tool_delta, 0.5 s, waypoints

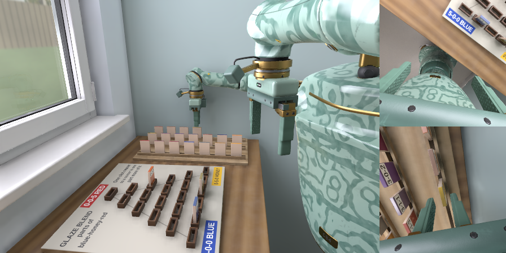R 19 368 1198, -1 100 0, 20 0 98, 28. L 149 191 503, 0 100 0, -20 0 98, 110. Base. Camera 466, -1 31 95, 100 4 0

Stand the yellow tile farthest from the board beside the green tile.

R501500545499500499500 L500500500 B500500500
